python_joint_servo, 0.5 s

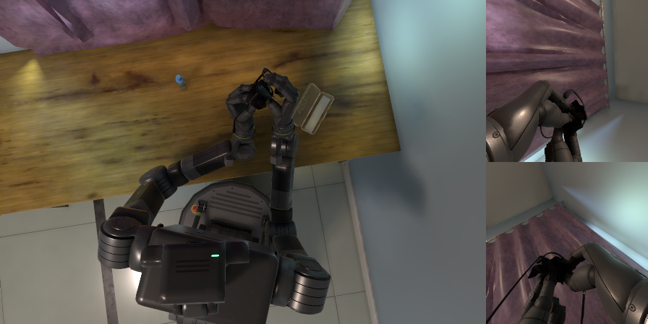R joints 12 -8 -13 106 153 -23 -85, 485 -23 402, 43 79 43, 44 -60 67, 0, tips 16 43 122, 22 57 125, 6 56 124, -10 43 56, -22 42 51. L joints 26 6 -52 98 62 61 31, 448 -6 406, 38 -51 77, -46 -83 -32, 0, tips 12 -35 126, 24 -46 124, 6 -51 128, -10 -43 56, -22 -42 51. Torso joints 312. Base. Camera 186 -44 1313, 9 3 -100, 23 -97 -1
right.servo_j([0.209, -0.133, -0.233, 1.848, 2.674, -0.395, -1.492])
right.gripper.move(0.000)
right.move_thumb(0.016, 0.043, 0.122)
right.move_index(0.022, 0.057, 0.125)
right.move_middle(0.006, 0.056, 0.124)
right.move_ring(-0.010, 0.043, 0.056)
right.move_little(-0.022, 0.042, 0.051)
left.servo_j([0.460, 0.106, -0.906, 1.707, 1.073, 1.071, 0.534])
left.gripper.move(0.000)
left.move_thumb(0.012, -0.035, 0.126)
left.move_index(0.024, -0.046, 0.124)
left.move_middle(0.006, -0.051, 0.128)
left.move_ring(-0.010, -0.043, 0.056)
left.move_little(-0.022, -0.042, 0.051)
torso.move(0.312)
base.move(0.000, 0.000, 0.000)

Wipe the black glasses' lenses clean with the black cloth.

right.move_thumb(0.017, 0.057, 0.116)
right.move_index(0.022, 0.048, 0.122)
right.move_middle(0.006, 0.049, 0.121)
right.move_ring(-0.011, 0.042, 0.056)
left.servo_j([0.377, 0.109, -0.800, 1.744, 1.190, 0.873, 0.085])
left.move_thumb(0.016, -0.055, 0.121)
left.move_index(0.022, -0.042, 0.123)
left.move_middle(0.006, -0.041, 0.122)
